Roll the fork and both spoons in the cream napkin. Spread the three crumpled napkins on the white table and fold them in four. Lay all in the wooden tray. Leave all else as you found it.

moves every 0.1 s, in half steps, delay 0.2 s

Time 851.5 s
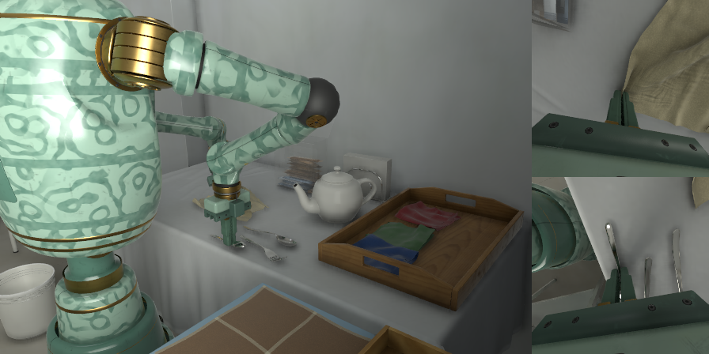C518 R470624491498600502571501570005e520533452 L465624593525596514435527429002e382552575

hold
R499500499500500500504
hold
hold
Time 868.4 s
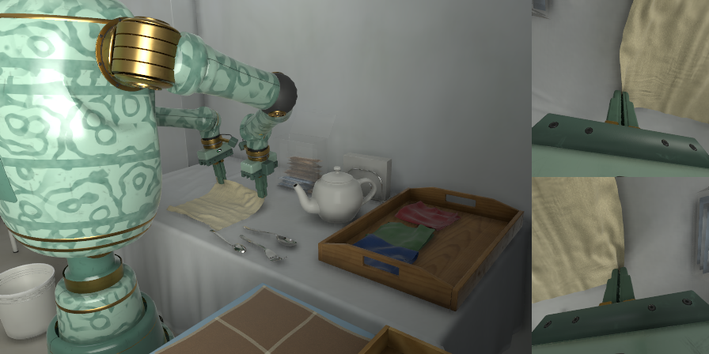C518 R491618555505599515568486572002e502532483 L456618588515599505432514428002e377550578

R513516512 L512516514
R510514510 L510514510
R507510507 L507510507501500499500
R503506506501500499500 L506506506
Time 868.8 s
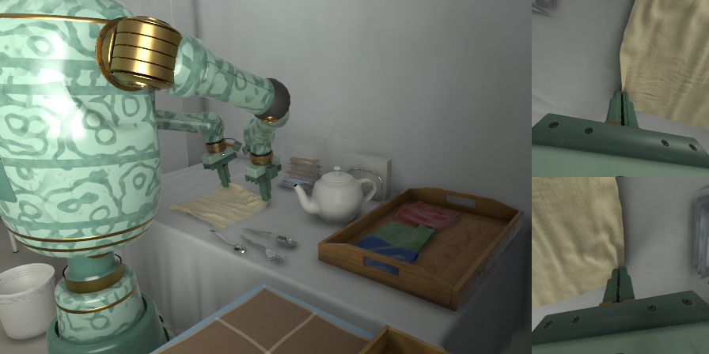C518 R494622558506598517568484571002e498535485 L459622591516598506432516428002e380551576

R503502503
hold
hold
R499500499
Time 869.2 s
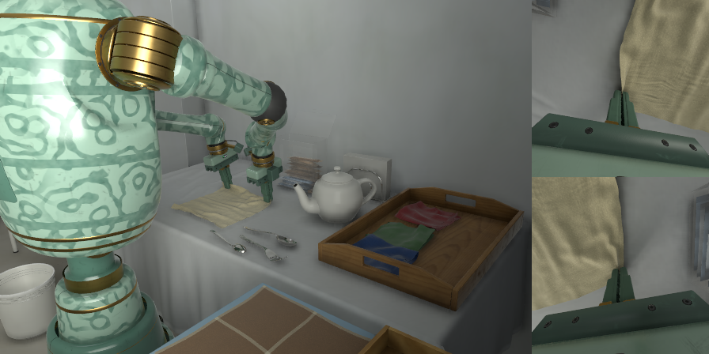C518 R495623559507598517568483571002e496537486 L460624592517598507432517428002e382551575

R499500499500500500510 L500500500500500500510
R499500499500500500507 L500500500500500500507
hold
hold
R500498500500500500506 L499498499501500499507
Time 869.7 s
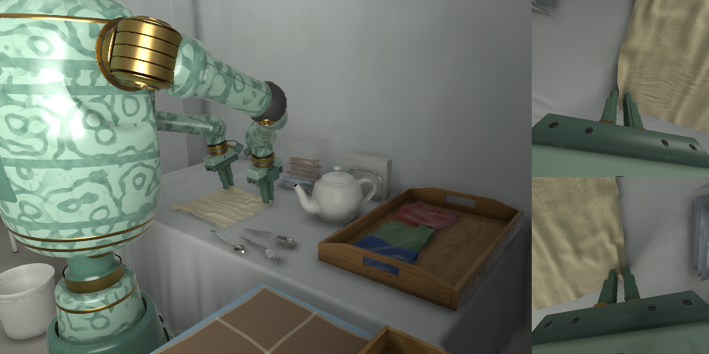C518 R495624559507598517568483571007e496537486 L460624593517598507432517428012e382551575

L499500499
R500500500500500500507 L499502499500500500506
hold
R499498499 L500498500
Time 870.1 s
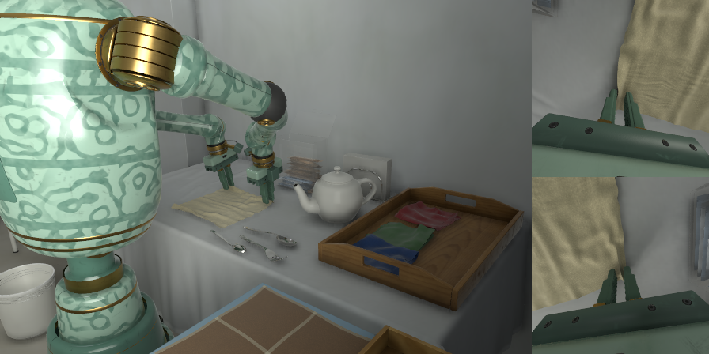C518 R495623559507598517568483571014e496537486 L460624593517598507433517428014e382551575

R499488499 L500488500
R500478500500500500504 L499476499500500500504
R500472500 L499470499
R499474499 L500472500
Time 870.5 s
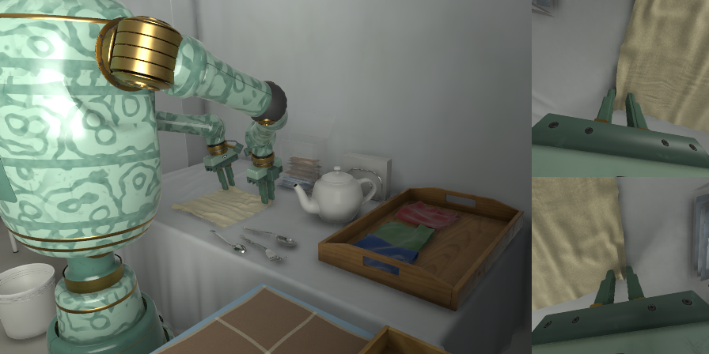C518 R495623559507598517568483571020e497536485 L460623593517598507432517428020e382551575

R499482499 L500484500
hold
hold
R500500500
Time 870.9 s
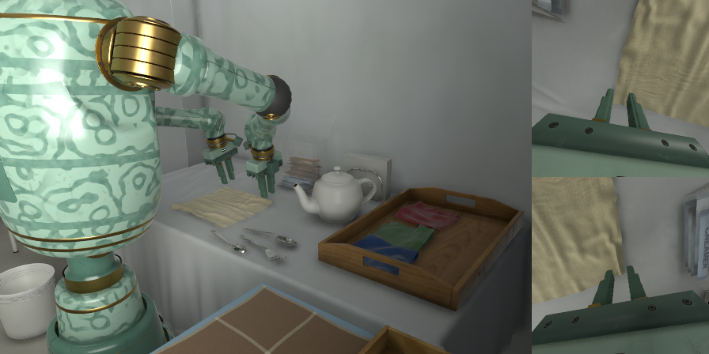C518 R495618559507598517568483571024e499533485 L460618593517598507432517428024e381549577

L499498499
R497494492 L494494497
R491488480 L486490495500500500503
R487482465e534474479 L474484489
R479476452 L464478488
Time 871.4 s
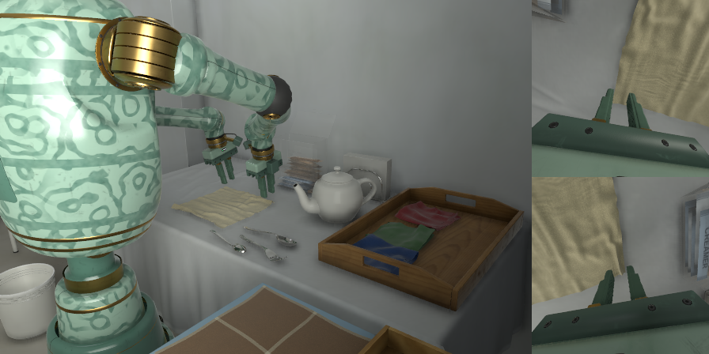C518 R495618559506598517568483571024e500533484 L460618592517598507432517428024e380549577

R473472441500500500500 L456474485
R472470431 L451472481500500500504
R469470426 L449474478
R467472424 L447478477
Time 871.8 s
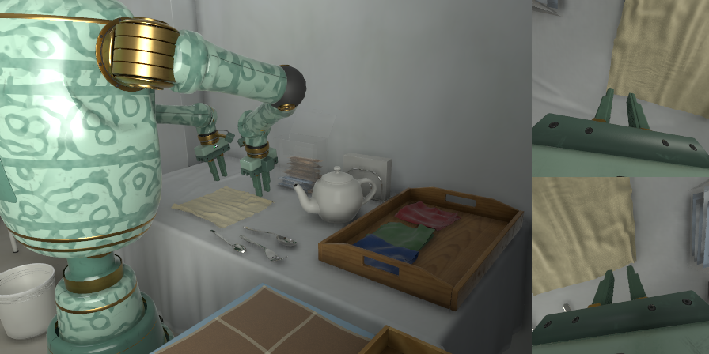C518 R491613549507598518568482571024e508527479 L453614590517598508433517428026e372548580

R469480426 L451484476
R470486427 L456488474
R469496429496500502500 L458494471496500502500
R470504427494500503500 L458500468493500502500
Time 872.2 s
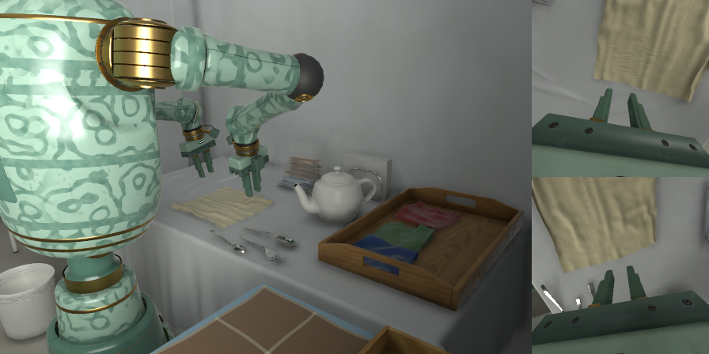C518 R484607534507598518568482571024e515522470 L442609585518598508433518428028e361546582

R467510424493502504500 L457502464489502500500
R466514417490502507497 L454502461486502500500
R464514416487502507500 L452502460483502500500
R464516419487502507500 L457504461480502500500
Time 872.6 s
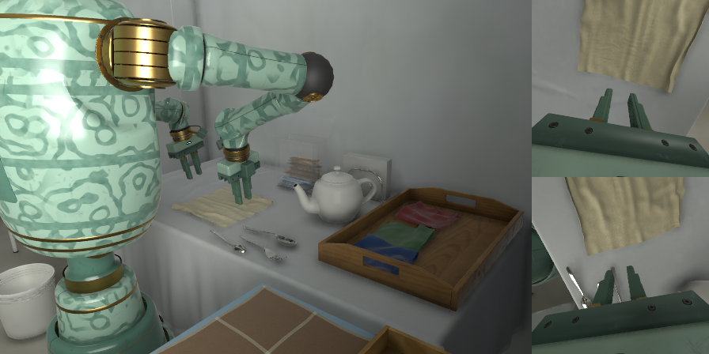C518 R478608518505599515569485571024e519522463 L433608579517598503432514428028e352545582

R469516429487502507500 L461504465480502500500
R473514438489502506500e504508484 L465502470483502500500
R481510454492502506500e501504490 L475502476487500499500
R487506471 L484502485492500500500
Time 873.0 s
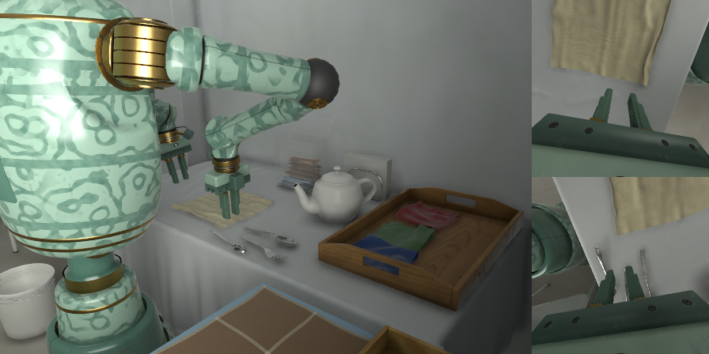C518 R470611502500600507571495571021e520525457 L424609571517598490431505427028e343543581

R494504486496500502500 L493500493
hold
hold
L499500499499500499500
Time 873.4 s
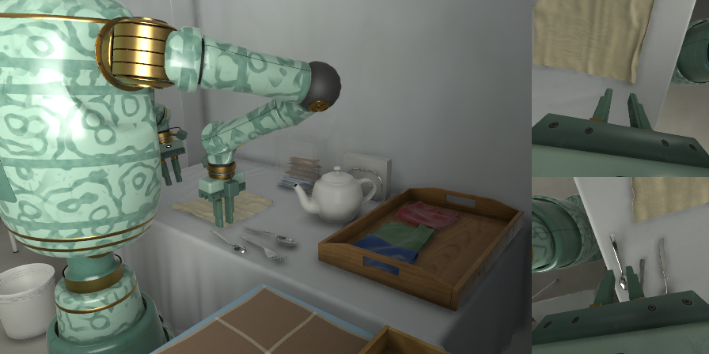C518 R467613495497600503571500570021e521525456 L420609567517597484431500427028e340542581

hold
L500500500500500500500
R501500499
R503506494 L500498500
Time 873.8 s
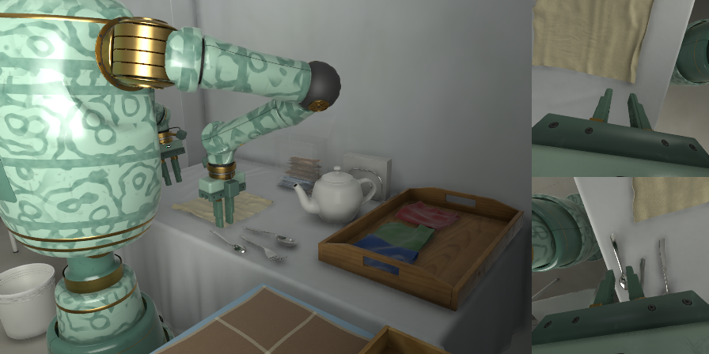C518 R467613495497600502571500570021e521525456 L420610567518597483431500428028e339542581

R505514491500500500497
R510522487
R512528484
R511528486
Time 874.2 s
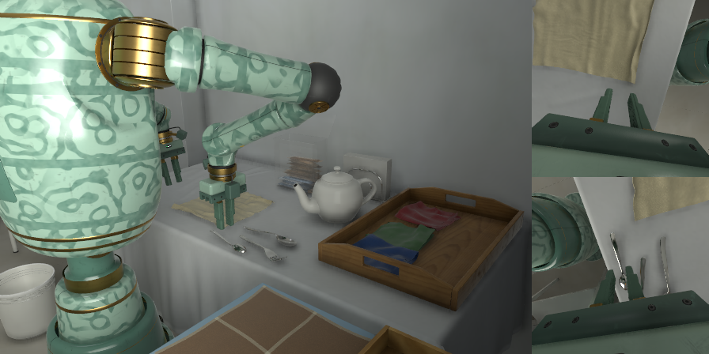C518 R468614494497600502571500570018e521526455 L420609567518597483431500428028e339542581

R508526491
R506522494
R501518499
R499516499
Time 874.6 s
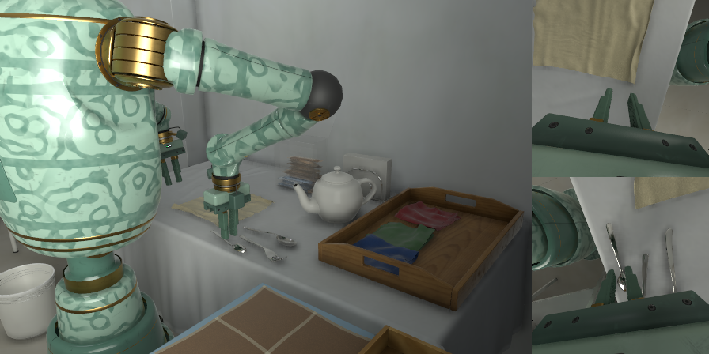C518 R470620491497600502571500570018e521530452 L420609567518597483431500428028e339542581

R500514500
R500510500
R500508500
hold
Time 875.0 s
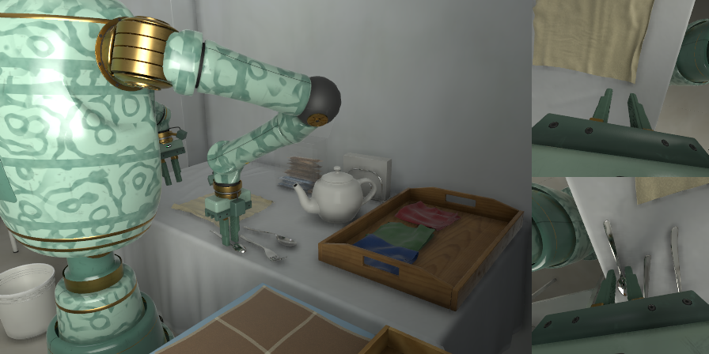C518 R471624491497600502571500570018e520532451 L420609567518597483431500428028e339542581

hold
hold
R499498499500500500497
hold
hold
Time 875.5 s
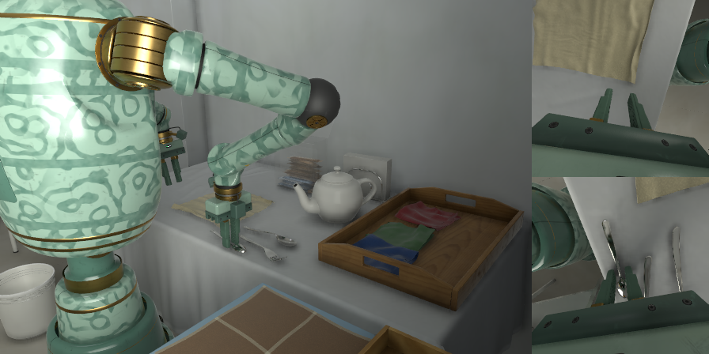C518 R471625491497600502571500570018e520533451 L420609567518597483431500428028e339542581

R500500500
R500500500500500500497
hold
hold
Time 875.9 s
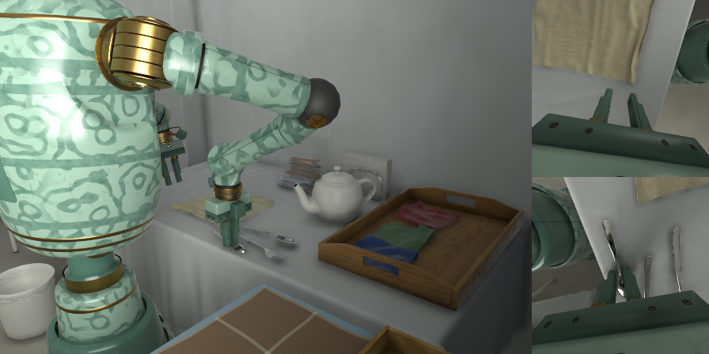C518 R471625491497600502571500570012e520533451 L420609567518597483431500428028e339542581

hold
R500500500500500500497
hold
hold
R499498499
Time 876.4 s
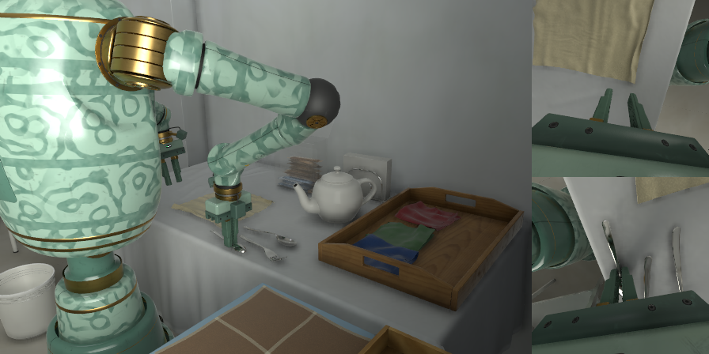C518 R471625491497600502571500570007e520533451 L420609567518597483431500428028e339542581

R499498499500500500497
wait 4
R500500500500500500506
hold
hold
hold
